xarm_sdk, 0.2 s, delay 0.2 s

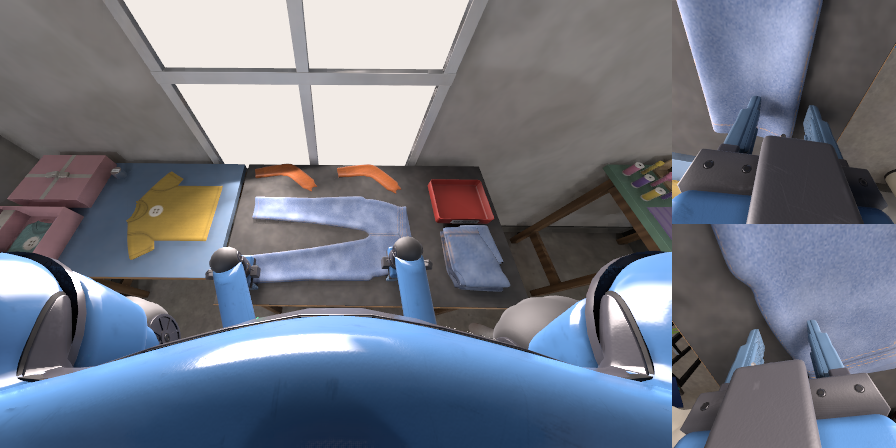R 328 -195 20, 4 0 -100, 100 0 4, 54. L 299 290 20, 5 -1 -100, -100 0 -5, 54. Base. Head 0 62. Camera 95 0 815, 47 0 -88, 0 -100 0
right.set_servo_cartesian([327.9, -195.5, 20.0, 177.4, 0.2, 89.9])
right.set_gripper_position(488)
left.set_servo_cartesian([299.1, 289.9, 20.3, -177.1, -0.3, -89.8])
left.set_gripper_position(488)
base.move(0.0, 0.0, 0.0)
head.move(-0.1, 62.0)

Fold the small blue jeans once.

right.set_servo_cartesian([327.9, -195.5, 17.0, 177.4, 0.2, 89.9])
left.set_servo_cartesian([298.2, 289.7, 17.4, -177.1, -0.3, -89.9])
base.move(0.2, 0.1, 0.0)
